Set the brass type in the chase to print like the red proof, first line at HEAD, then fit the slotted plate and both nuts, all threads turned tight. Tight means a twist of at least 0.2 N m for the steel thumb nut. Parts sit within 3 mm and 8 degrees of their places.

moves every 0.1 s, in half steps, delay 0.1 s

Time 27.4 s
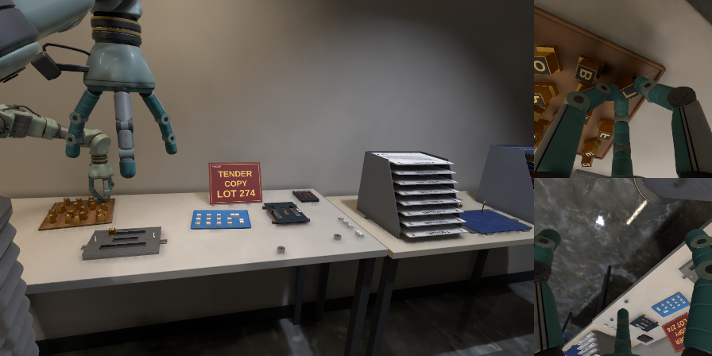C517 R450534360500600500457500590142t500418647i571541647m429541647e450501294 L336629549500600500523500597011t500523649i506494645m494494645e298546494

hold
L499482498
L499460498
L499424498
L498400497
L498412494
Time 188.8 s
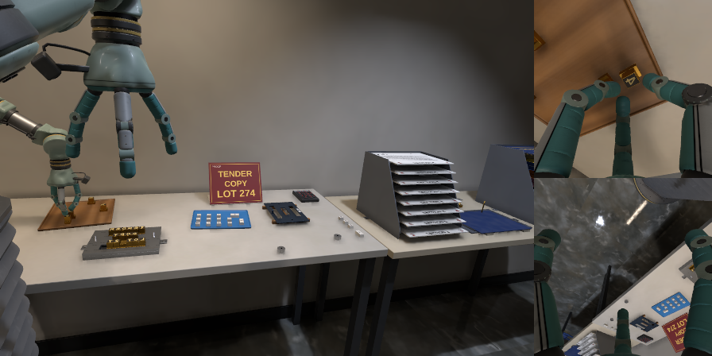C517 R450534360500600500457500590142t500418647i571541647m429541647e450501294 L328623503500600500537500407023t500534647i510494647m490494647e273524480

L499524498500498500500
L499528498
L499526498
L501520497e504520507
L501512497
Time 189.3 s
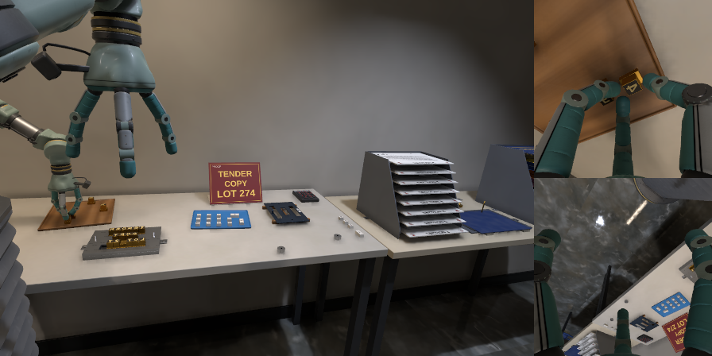C517 R450534360500600500457500590142t500418647i571541647m429541647e450501294 L328627503500600500538500408023t500534647i510494647m490494647e275526482

hold
L498500497
hold
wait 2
Lt500485500i492505496m508505496
hold
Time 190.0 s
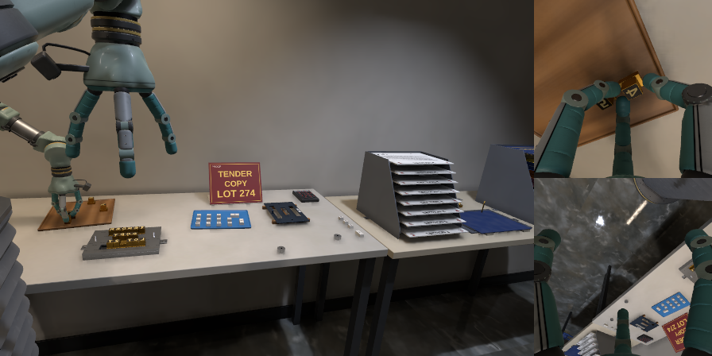C517 R450534360500600500457500590142t500418647i571541647m429541647e450501294 L328629503500600500538500408023t500534647i510494647m490494647e275528482

hold
Lt500486497i492505495m508505496
Lt500480494i488509492m512509493
Lt500477492i486511490m513510492
Lt500475489i486513489m513513490
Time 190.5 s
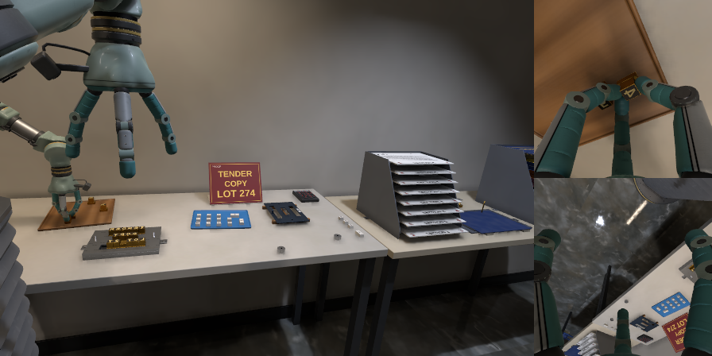C517 R450534359500600500457500590142t500418647i571541647m429541647e450501294 L328629503500600500538500408011t500524649i506494645m494494646e275528482

Lt500472486i487514489m512515489
Lt500472485i488516489m511517489
hold
hold
L499482498
L499460498
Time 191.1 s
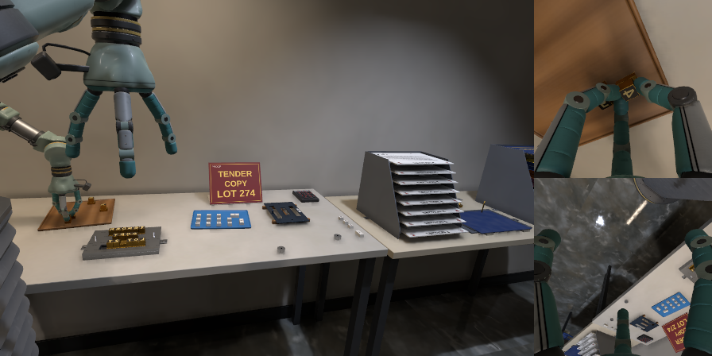C517 R450534360500600500457500590142t500418647i571541647m429541647e450501294 L328629503500600500538500408011t500522648i506494645m494494646e275528482

L499424498
L501400497
L499412496
hold
hold
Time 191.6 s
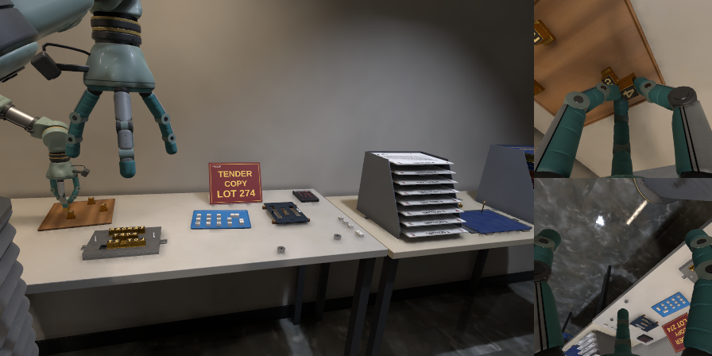C517 R450534359500600500457500590142t500418647i571541647m429541647e450501294 L328615503500600501538501408011t500522648i506494645m494494646e271522479

hold
hold
hold
L520496477499474498500
L545496455497446499500e514530517
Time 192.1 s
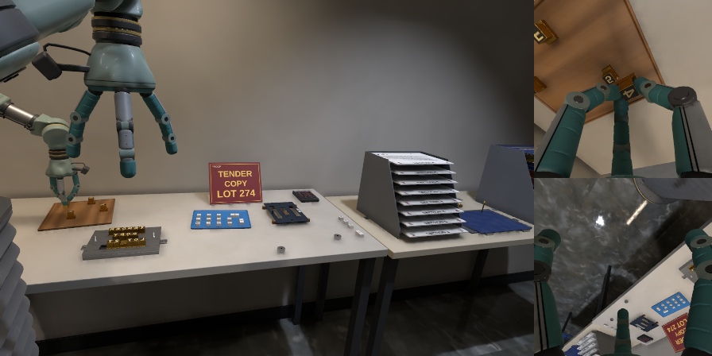C517 R450534360500600500457500590142t500418647i571541647m429541647e450501294 L328614503500600500538500408011t500522648i506494645m494494646e271521478

L571496433496408498500e517562525
L585498423496384498500e517586529
L587496422498370497500e528588531
L582496425499366496500e540572534
L576494427499368496500
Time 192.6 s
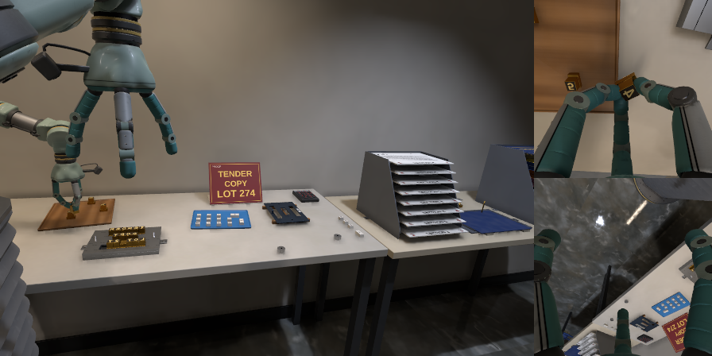C517 R450534360500600500457500590142t500418647i571541647m429541647e450501294 L342614491502600499587498451011t500522648i506494645m494494646e273532482

L573494429499368496500
L571496430499368496500
L571498433499368496500
L571498433502368496500
L571498433502368496500
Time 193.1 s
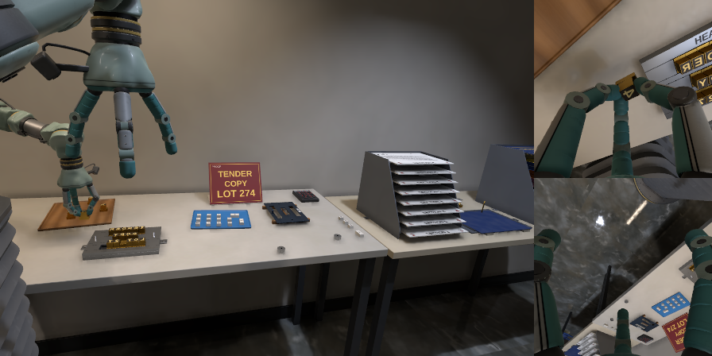C517 R450534359500600500457500590142t500418647i571541647m429541647e450501294 L357614477504600502592495538011t500522648i506494645m494494646e285540489

L573496429502368496500
L576496427502366496500
L581498423503366498500
L584500421503372498500e664554514
L583504422504382499500e665550504
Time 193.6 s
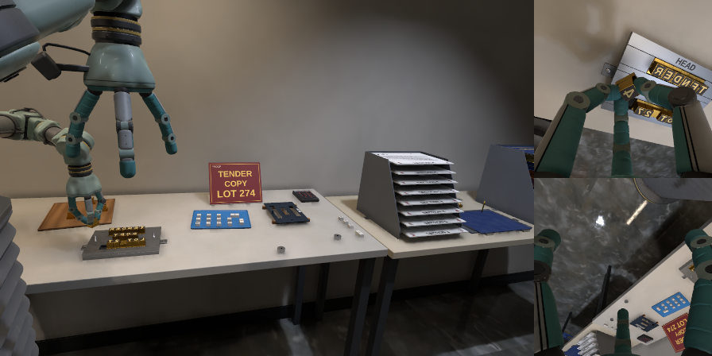C517 R450534360500600500457500590142t500418647i571541647m429541647e450501294 L372614464502600507527492596011t500522648i506494645m494494646e308549495

L572512432504408499500
L555518446503436501500
L531514464502464499500
L514508481
hold
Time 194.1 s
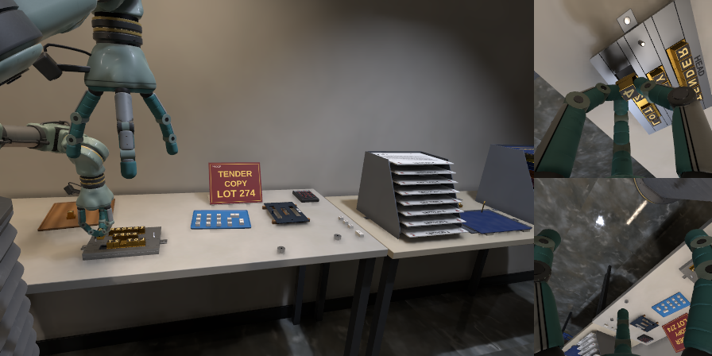C517 R450534359500600500457500590142t500418647i571541647m429541647e450501294 L384617453497599510475490596011t500522648i506494645m494494646e333557495

hold
hold
hold
hold
hold
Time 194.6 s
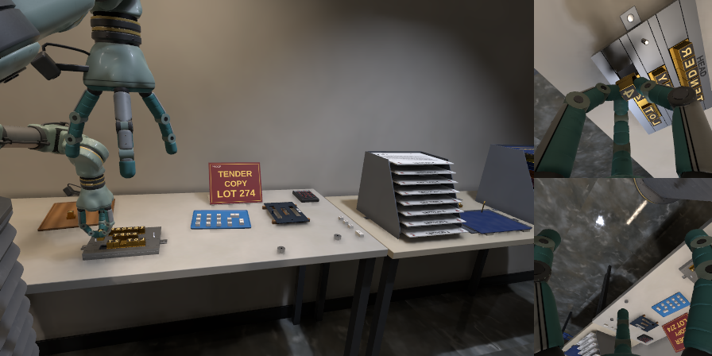C517 R450534359500600500457500590142t500418647i571541647m429541647e450501294 L384617452498600510474490596011t500522648i506494645m494494646e335558495

hold
L498496501
hold
hold
L499498498
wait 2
L499510498
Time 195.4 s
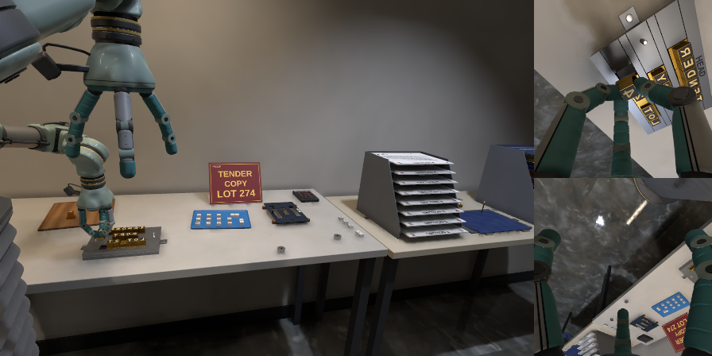C517 R450534359500600500457500590142t500418647i571541647m429541647e450501294 L384617453498600510474490596011t500522648i506494645m494494646e334558495

L500530500498498501500
L500544500
L500544500
L499532498
L499522498
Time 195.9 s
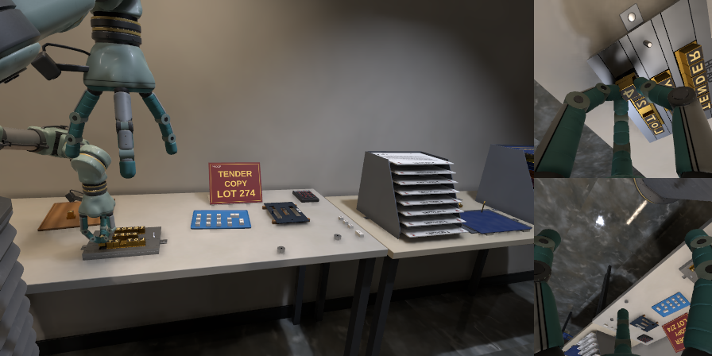C517 R450534359500600500457500590142t500418647i571541647m429541647e450501294 L384624453497600509473491596011t500522648i506494645m494494646e334562494

L498516497
L498512497
hold
hold
hold
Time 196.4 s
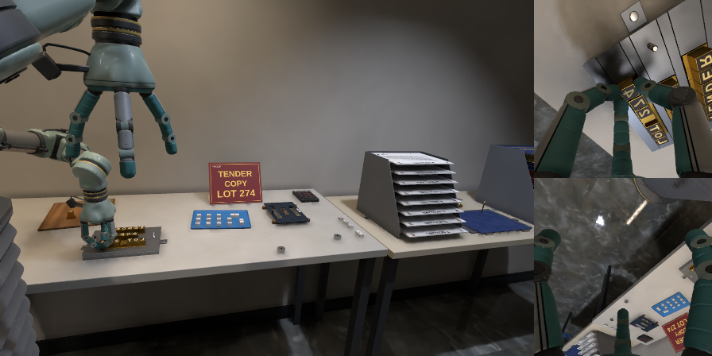C517 R450534360500600500457500590142t500418647i571541647m429541647e450501294 L384627453497600509473491596011t500523648i506494645m494494646e333563494

Lt500500499i499502499m501502499
Lt500514499i506497500m494497500
Lt500510497i508495500m492495500
Lt500509496
L499498498t500507499i501500501m498500501
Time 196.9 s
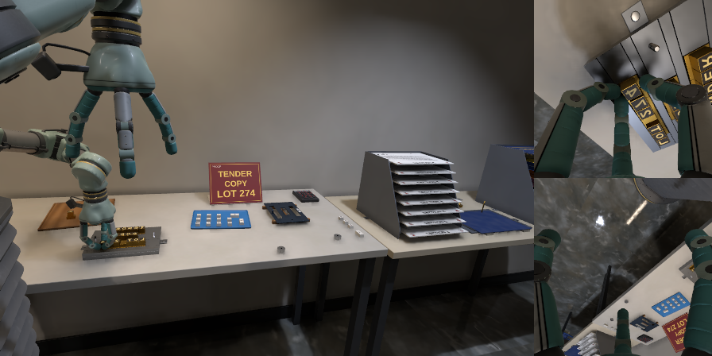C517 R450534359500600500457500590142t500418647i571541647m429541647e450501294 L384627453497600509474491596025t500533647i511491645m489491645e333563494

Lt500503501i498503501m502503501
Lt500499502i497504501
L499498498m502503500
Lt500497500
hold
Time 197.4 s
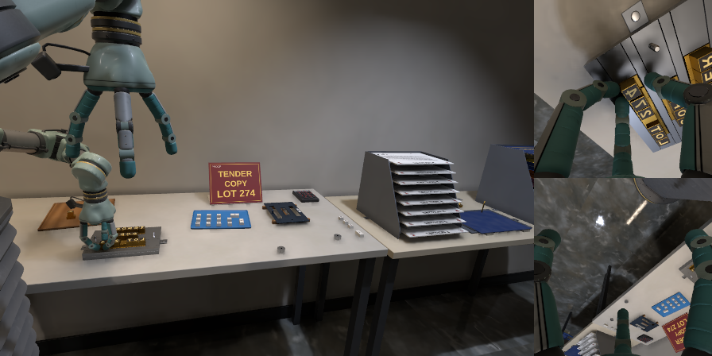C517 R450534359500600500457500590142t500418647i571541647m429541647e450501294 L384627453497600509473491596024t500535647i511494647m489494646e333563494

hold
L500470500
L499438503499500498500
L505398518496500498500
L510374532492500498500
L513364544489500498500
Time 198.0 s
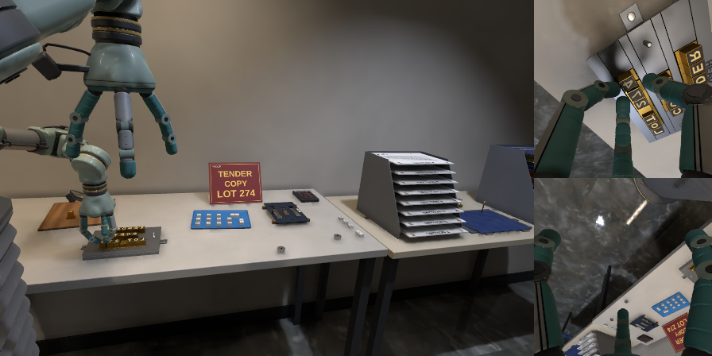C517 R450534359500600500457500590142t500418647i571541647m429541647e450501294 L385620453498600508473492596023t500534647i510494647m490494646e333560495

L514364546488500496500
L512380543491500497500
L509402535493500497500
L507436522
L502466511497500499500
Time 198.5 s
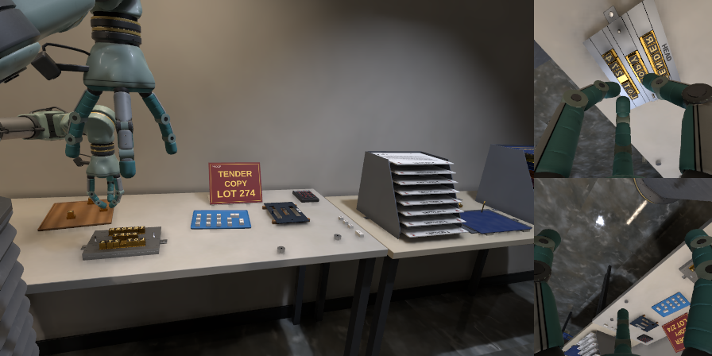C517 R450534360500600500457500590142t500418647i571541647m429541647e450501294 L388594463500600501473499596023t500534647i510494647m490494646e328546497

L501486502
hold
hold
hold
B501499500
B503497503
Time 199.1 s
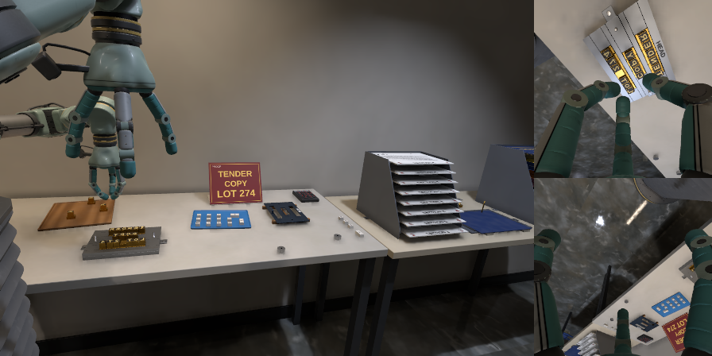C517 R450534359500600500457500590142t500418647i571541647m429541647e450501294 L388592464500600500473500596023t500534647i510494647m490494646e328545497

B507493507
B512488512
B516484515
B520480519
B524477523
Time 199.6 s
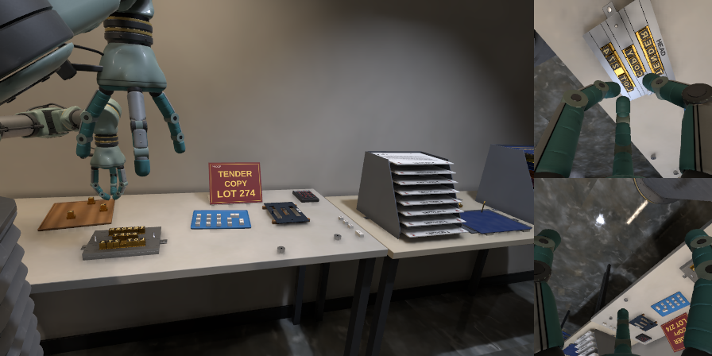C517 R456534361500600500454500589142t500418647i571541647m429541647e461501296 L391592463500600500470500595023t500534647i510494647m490494646e331545493

B528473527
B531470530
B535466533
B538463536
B542461539
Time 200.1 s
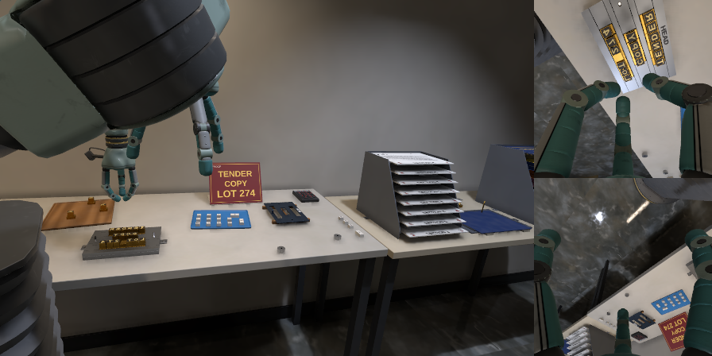C517 R473534366500600500446500584142t500418647i571541647m429541647e482501301 L399592462500600500461500592023t500534647i510494647m490494646e335545487

B544458542
B547456545
B549454547
B552452549
B554450550
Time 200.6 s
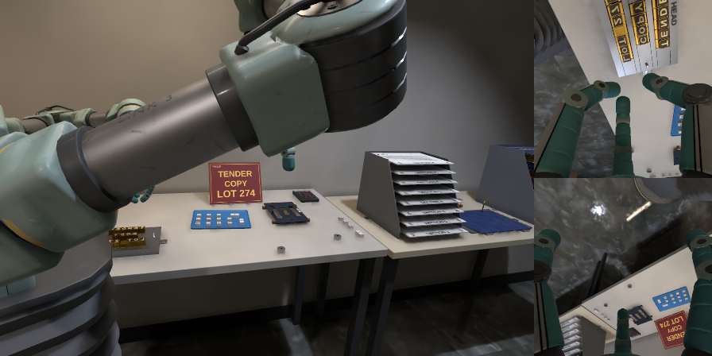C517 R500534378500600500434500575142t500418647i571541647m429541647e518501315 L412592461500600500448500585023t500534647i510494647m490494646e345545476

B555449552
B556448553
B557447554
B558447554
B558447554
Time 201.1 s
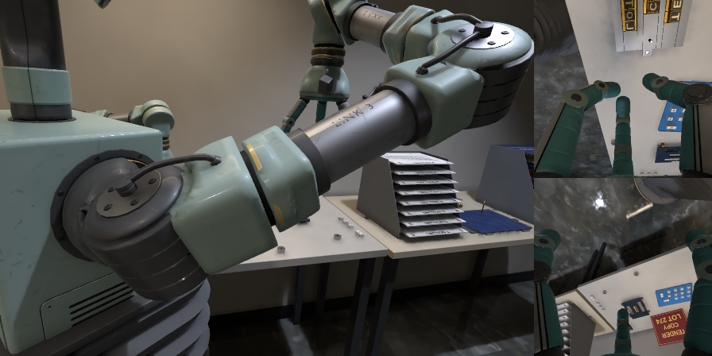C517 R530534397500600500421500562142t500418647i571541647m429541647e560501339 L428592463500600500433500574023t500534647i510494647m490494646e359545465

B558446554
B558446554
B557448554
B556449552
B554450551
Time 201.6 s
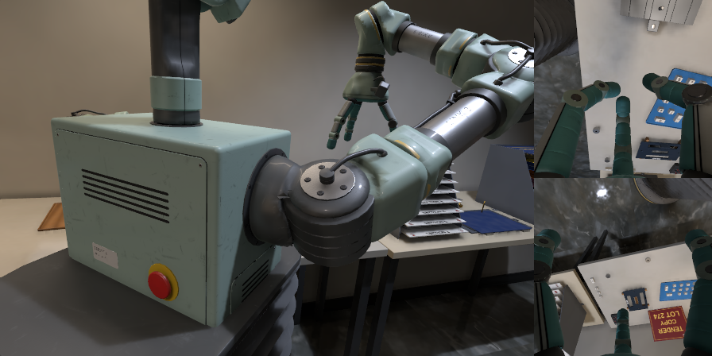C517 R559534426500600500410500544142t500418647i571541647m429541647e603501379 L446592469500600500419500558023t500534647i510494647m490494646e379545456

B552451549
B550453548
B548455546
B546457543
B543460540
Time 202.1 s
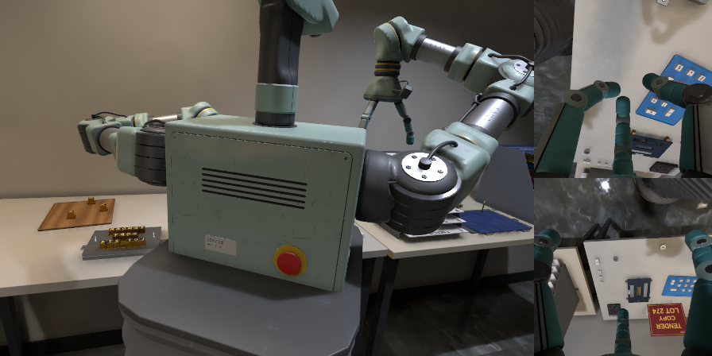C517 R576534451500600500404500529142t500418647i571541647m429541647e624501407 L457592475500600500411500545023t500534647i510494647m490494646e392545453

B540462538
B536465535
B533468532
B529472528
B526475524
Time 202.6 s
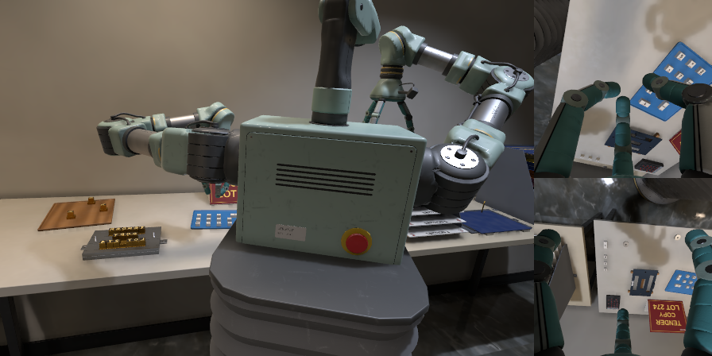C517 R587534474500600500401500516142t500418647i571541647m429541647e641501437 L466592482500600500406500533023t500534647i510494647m490494646e404545451

B521479521
B518483517
B513487513
B509490509
B505494506
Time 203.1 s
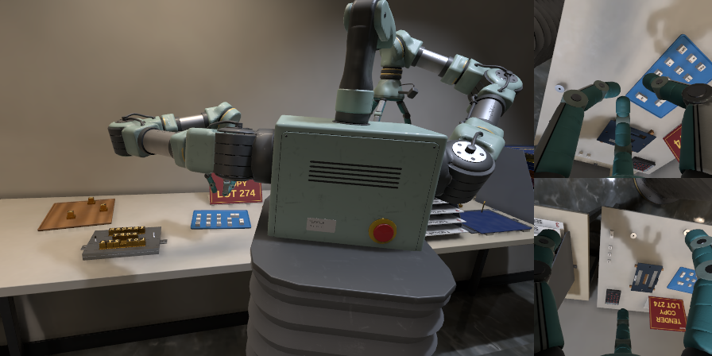C517 R592534487500600500400500509142t500418647i571541647m429541647e648501454 L471592487500600500403500526023t500534647i510494647m490494646e411545451

hold
hold
hold
hold
hold
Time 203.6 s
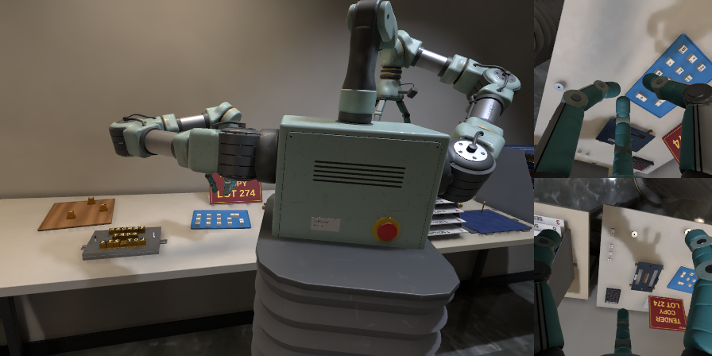C517 R592534488500600500400500508142t500418647i571541647m429541647e649501456 L471592487500600500403500525023t500534647i510494647m490494646e412545451

hold
hold
hold
hold
L519510521500524500500t500489500i509495500m491495500
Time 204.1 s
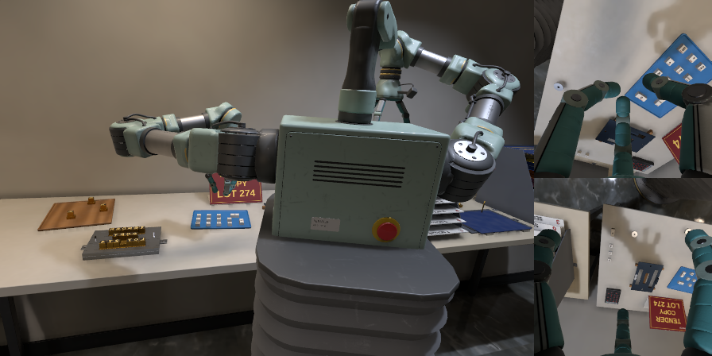C517 R592534488500600500400500508142t500418647i571541647m429541647e649501456 L471592487500600500403500525023t500534647i510494647m490494646e412545451

L537522547501554502500
L559538576502590503500
L572544592502616503500i504498500
L576548594504634502500
L573546593504642502500
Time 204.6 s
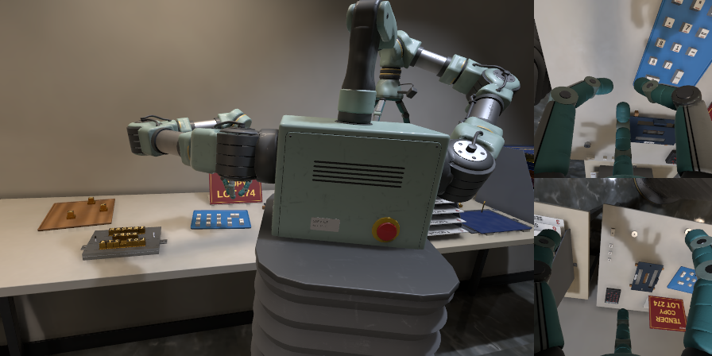C517 R592534489500600500400500508142t500418647i571541647m429541647e649501456 L481599501499600500432499574029t500523647i519489647m481489646e422546464

L569544588506644501500
L565542586507644500500
L565542586506644498500
L565544586506644498500
L568544589506644498500
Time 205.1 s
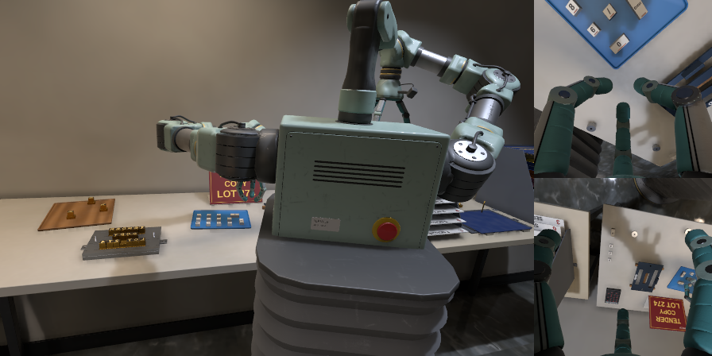C517 R592534488500600500400500508142t500418647i571541647m429541647e649501456 L495608519501600503524497597029t500523647i519489647m481489646e436546476

L570546593507642496500
L570546593507636496500
L569546591505622497500
L560540578505594497500
L547532562503566498500
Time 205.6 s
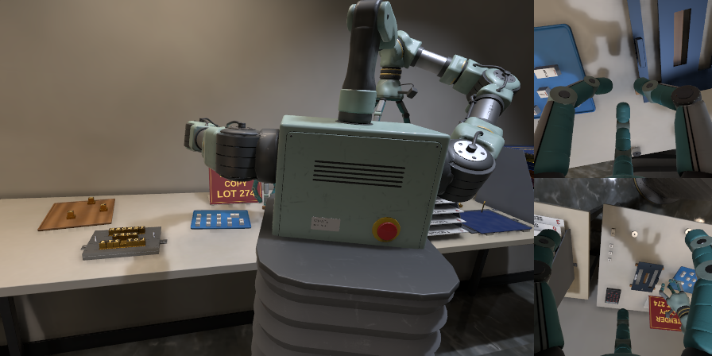C517 R592534489500600500400500508142t500418647i571541647m429541647e649501456 L507617536506600502588494548029t500523647i519489647m481489646e451547485

L529520539
L514508517502518499500
hold
hold
L499498498
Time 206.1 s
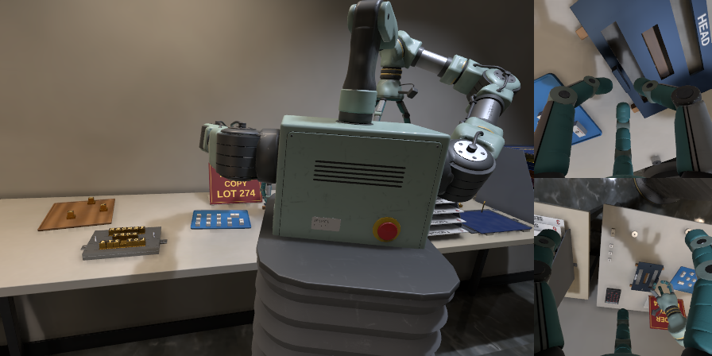C517 R592534488500600500400500508142t500418647i571541647m429541647e649501456 L512621542508600502596492527029t500523647i519489647m481489646e462549489

hold
hold
hold
L496510498
L494524499
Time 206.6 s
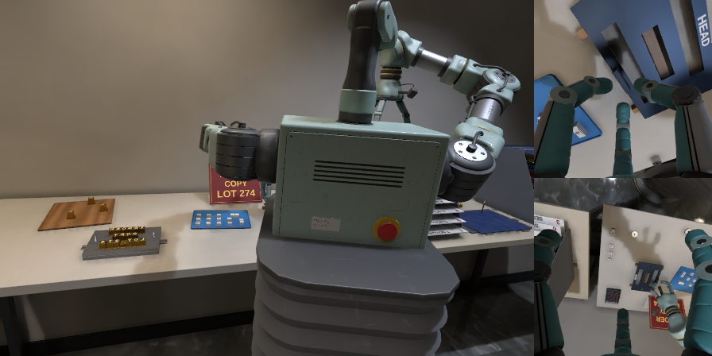C517 R592534488500600500400500508142t500418647i571541647m429541647e649501456 L512621543508600502596492527029t500523647i519489647m481489646e462549489

L493534497
L496536498
L498530497
L501522497
L501512497
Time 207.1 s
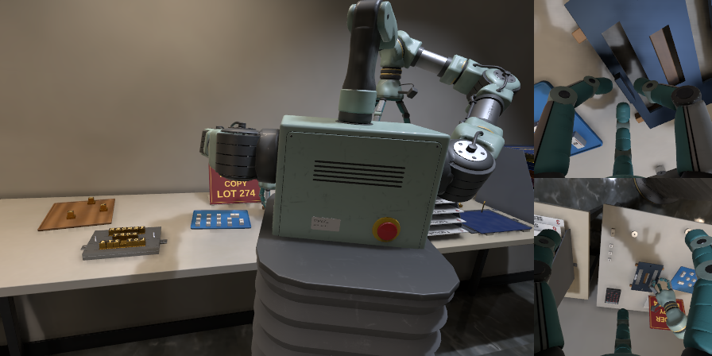C517 R592534488500600500400500508142t500418647i571541647m429541647e649501456 L512628543508600502596492527029t500523647i519489647m481489646e462554488

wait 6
L499496496
hold
hold
L498496497
hold
hold
Lt500495500i496502500m504502500
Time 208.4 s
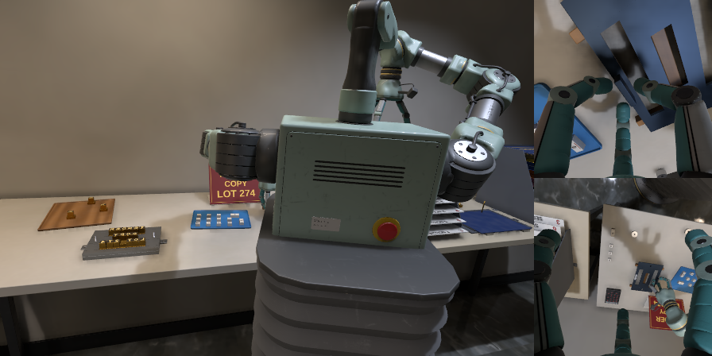C517 R592534488500600500400500508142t500418647i571541647m429541647e649501456 L512629543508600502596492527029t500523647i519489647m481489646e462554488

hold
Lt500495500i496503500m504502500
Lt500495500i496503500m504502500
Lt500495500i496503500m504502500
Lt500495500i495502500m504502500
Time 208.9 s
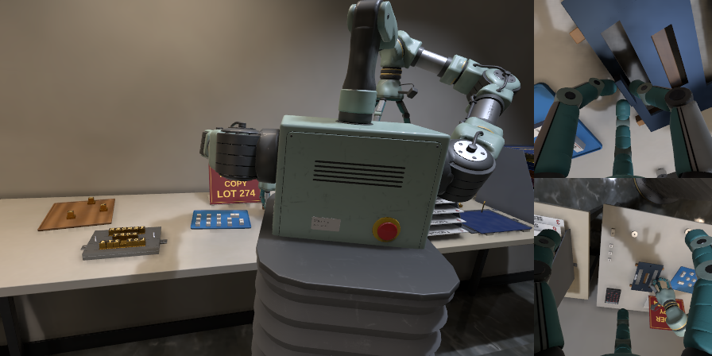C517 R592534488500600500400500508142t500418647i571541647m429541647e649501456 L512629543508600502596492527017t500516647i515492647m486492646e462554488

Lt500500499i495502500m504502500
Lt500501499i495503500m504503500
Li500500499m504503500
Lm505503500
Lm505503500
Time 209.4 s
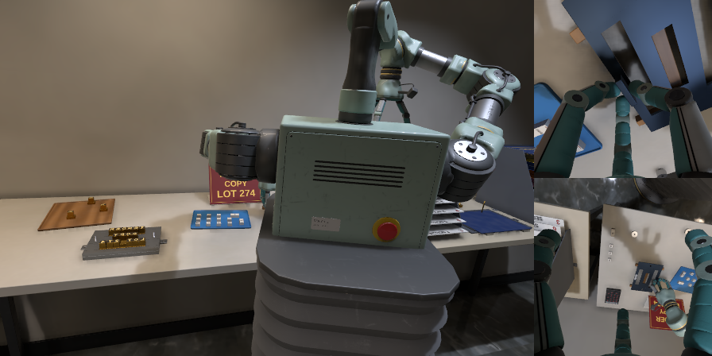C517 R592534488500600500400500508142t500418647i571541647m429541647e649501456 L511629543508600502596492527010t500517647i510494647m490494647e462554488

Lm505504499
Lt500494498i493505497m508505495
Lt500483491i480512487m520512484
Lt500473484i470518475m529518471
Lt500472482i470517473m530519470
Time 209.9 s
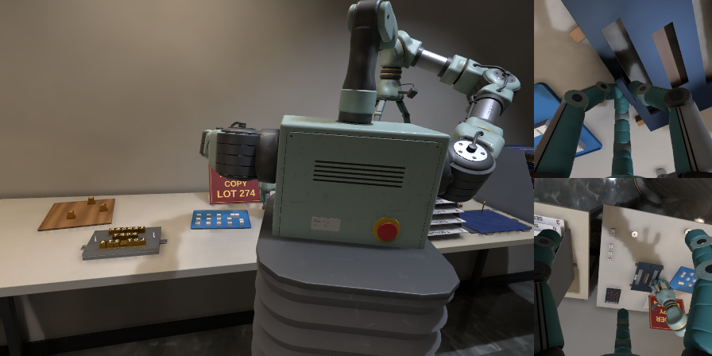C517 R592534489500600500400500508142t500418647i571541647m429541647e649501456 L512629543508600502596492527003t500515646i507496644m496496645e462554488

hold
hold
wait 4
L501486497
L501476497
L501460497
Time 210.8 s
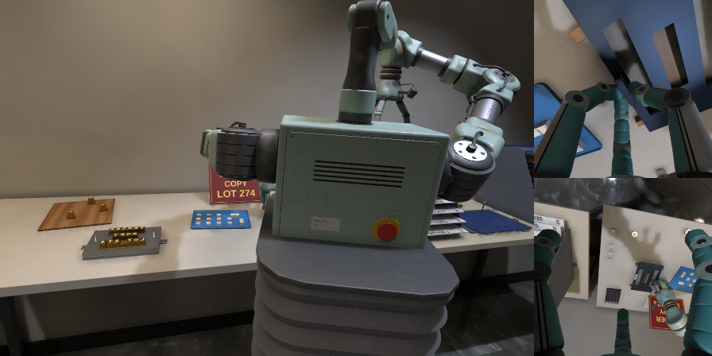C517 R592534488500600500400500508142t500418647i571541647m429541647e649501456 L512629543507600502596492527002t500514646i506496644m497496645e463554488

L498448497
L498434497
L498432497
L501446497
hold
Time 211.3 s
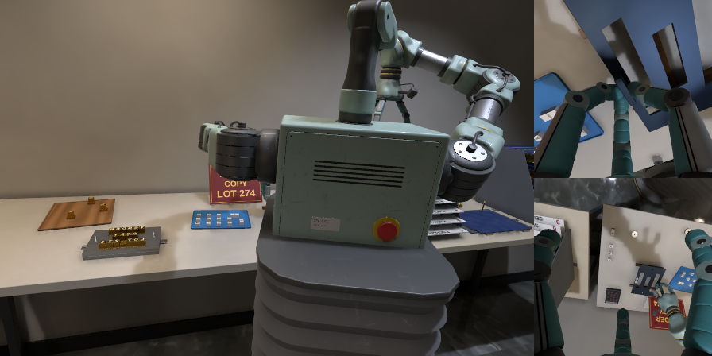C517 R592534488500600500400500508142t500418647i571541647m429541647e649501456 L511618543507600502596492527002t500514646i506496644m497496645e461547489

hold
hold
hold
hold
L478490479502494499500
L453484459502488499500
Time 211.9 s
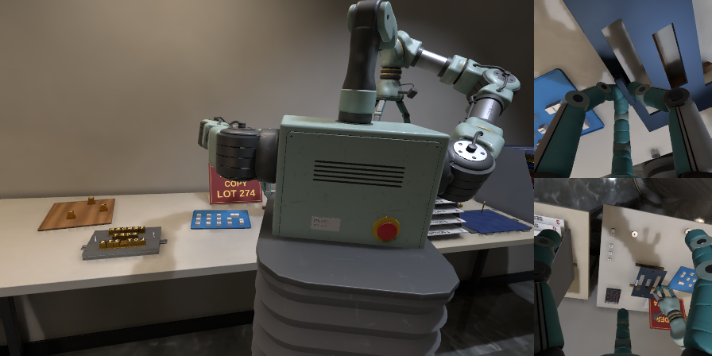C517 R592534489500600500400500508142t500418647i571541647m429541647e649501456 L512616543507600502596493527002t500514646i506496644m497496645e461546489

L415484432502476499500
L392488411501466497500
L375494397499456498500
L368496391499450498500
L367496389499446498500
